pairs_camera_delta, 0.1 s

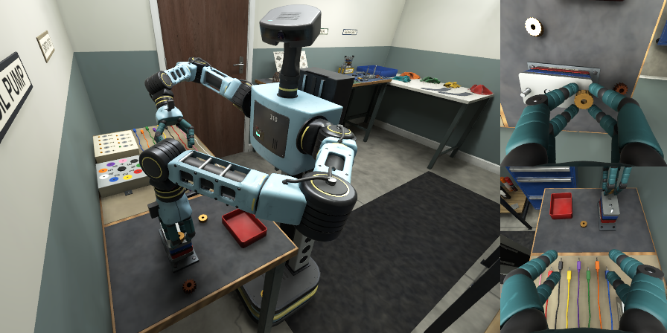R -241 -70 768, 31 95 -5, -85 25 -46, 71, tips 19 -44 130, 19 43 131, -19 43 131, -19 -44 131. L -176 171 567, -4 84 54, 59 46 -66, 13, tips 18 15 131, 19 -15 131, -19 -15 131, -19 15 131. Base. Camera 546, 5 -84 -54

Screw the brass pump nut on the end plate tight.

R: position x=+0 y=+0 z=+0 rotation rx=+0.1 ry=+0.0 rz=+0.0 grip=-1 thumb thumb_x=+0 thumb_y=+0 thumb_z=+0 index index_x=+0 index_y=+0 index_z=+0 middle middle_x=+0 middle_y=+0 middle_z=+0 ring ring_x=+0 ring_y=+0 ring_z=+0 | L: position x=+0 y=+0 z=+1 rotation rx=+0.7 ry=-13.4 rz=-8.8 grip=+1 thumb thumb_x=+0 thumb_y=+0 thumb_z=+1 index index_x=+0 index_y=+0 index_z=+0 middle middle_x=+0 middle_y=-1 middle_z=+0 ring ring_x=+0 ring_y=+0 ring_z=+0 | base forward=+0 left=+0 turn_left=+0.0
